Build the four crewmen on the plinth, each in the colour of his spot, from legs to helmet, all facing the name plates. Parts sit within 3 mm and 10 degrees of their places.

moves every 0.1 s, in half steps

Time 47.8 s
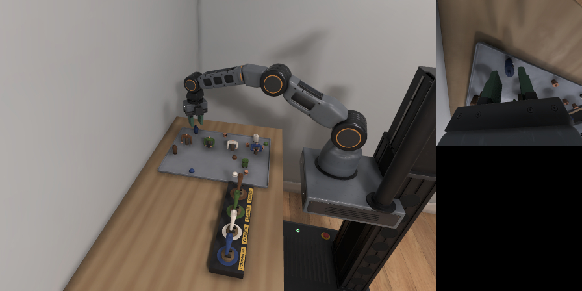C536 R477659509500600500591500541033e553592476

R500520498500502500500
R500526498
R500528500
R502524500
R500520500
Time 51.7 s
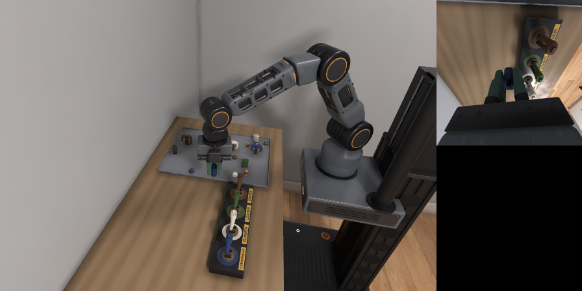C536 R500635398500600501600500501017e575562429

R524492379500512500500
R522494379498512500500
R522494379498514500500
R522498389500514500500
R521500397500514500500
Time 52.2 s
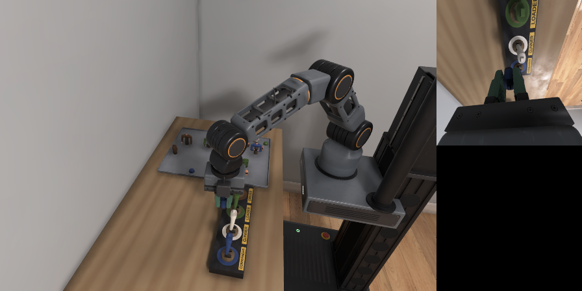C536 R507634365500600501599500488017e574569414

R515504415498512500500
R512508438498510500500
R507512462
R503516482500502500500
R500514496
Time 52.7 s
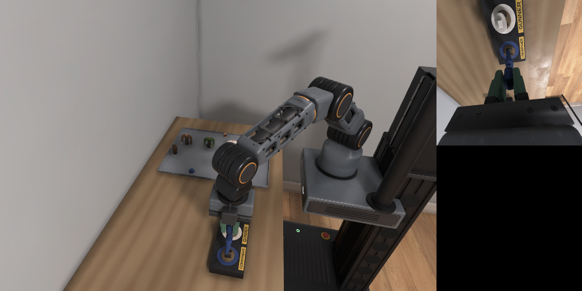C536 R510636349500600501598500481017e572577406

hold
hold
hold
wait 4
R502506500
R502510500
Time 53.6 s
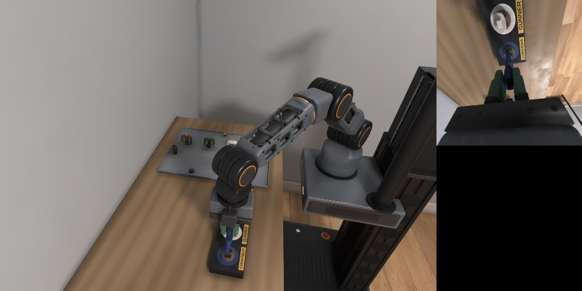C536 R510638349500600500598500481017e572577406

R500512500
R500512500
R500512500
R500510500
R500510500
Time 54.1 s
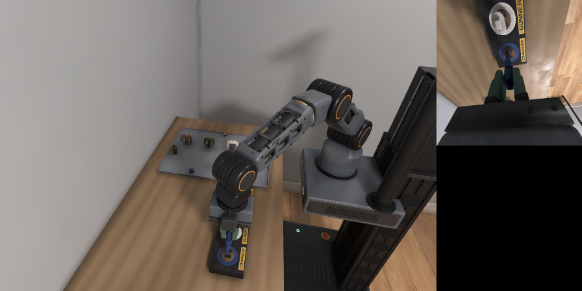C536 R510641349500600500598500481017e572578405

R500508502
R500506502
R500504500
R500502500
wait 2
R500502500500500500516
hold
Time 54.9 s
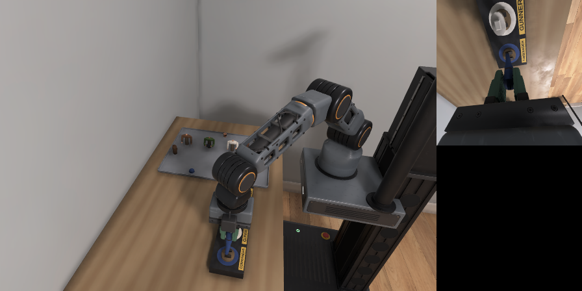C536 R510642349500600500598500481017e572578405

hold
hold
hold
hold
R500488500
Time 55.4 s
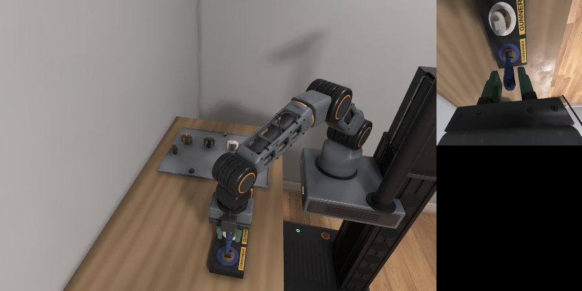C536 R510642349500600500598500481033e572578405

R500468500
R502454504
R502448512500498500500
R507454534500490500500
R516468566500478500500
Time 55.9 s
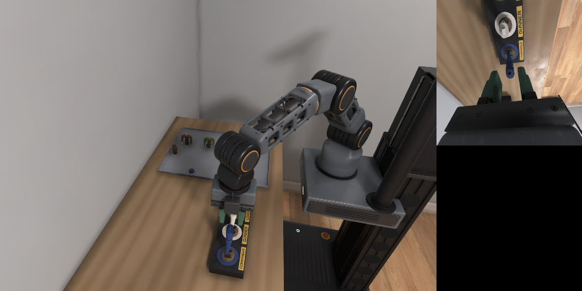C536 R511630355500600500599501486033e574573408

R525484595500472500500
R528494613500470500500
R530502619500472500500
R532508619500474500500
R530512619500476500500
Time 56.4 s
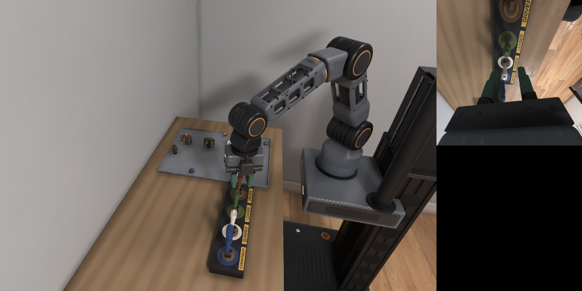C536 R519630386499600499599501513033e587556427

R530514619502478500500
R530518619502478498500
R530520619502478498500
R530520619502480500500
R530522619500480500500
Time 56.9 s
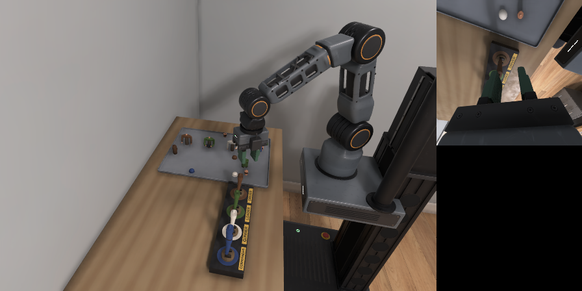C536 R527636419500600500594500533033e599549440

R528522617500480500500
R528524619502480500500
R530526619502480500500
R528526617502480500500
R528528617502478500500
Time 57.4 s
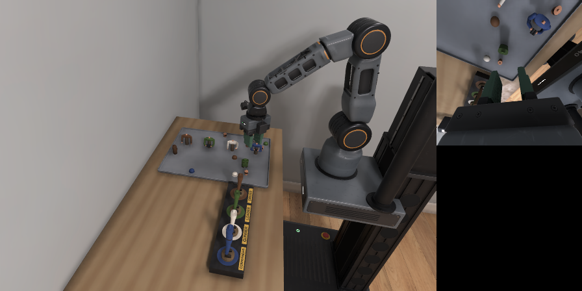C536 R535643451500600500586500551033e606548447

R528530617502476500500
R528530617502476500500
R528532617502476500500
R528534611502474500500
R523532597502472500500
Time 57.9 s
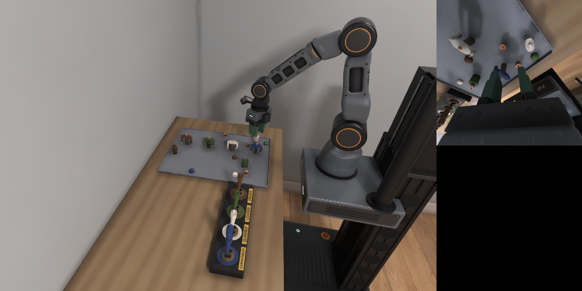C536 R543652482500600500571501570033e603548453

R517530580502476500500
R512530560502482498500
R507526538502488498500
R503522518
R500516506
